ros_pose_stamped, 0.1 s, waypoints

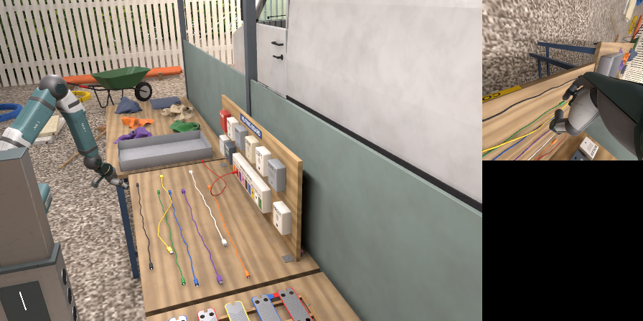R 352 -379 113, -14 -75 -64, 88 21 -43, 15, tips 18 26 106, 17 68 108, 7 43 74. Base. Camera -1388 -502 964, 89 -22 -40, -26 -97 -4
pose: {position: {x: 0.3519, y: -0.3789, z: 0.1133}, orientation: {x: 0.495, y: 0.760, z: -0.389, w: 0.164}}
gripper: {position: 0.0146}
thumb: {thumb_x: 0.0176, thumb_y: 0.0258, thumb_z: 0.1060}
index: {index_x: 0.0171, index_y: 0.0675, index_z: 0.1080}
middle: {middle_x: 0.0065, middle_y: 0.0434, middle_z: 0.0741}
base: {forward: 0.0000, left: 0.0000, turn_left: 0.000}

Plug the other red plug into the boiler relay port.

pose: {position: {x: 0.3523, y: -0.3788, z: 0.1130}, orientation: {x: 0.489, y: 0.763, z: -0.390, w: 0.163}}
gripper: {position: 0.0148}
thumb: {thumb_x: 0.0175, thumb_y: 0.0259, thumb_z: 0.1060}
index: {index_x: 0.0169, index_y: 0.0674, index_z: 0.1082}
middle: {middle_x: 0.0065, middle_y: 0.0434, middle_z: 0.0743}
base: {forward: 0.0325, left: -0.0005, turn_left: -0.036}
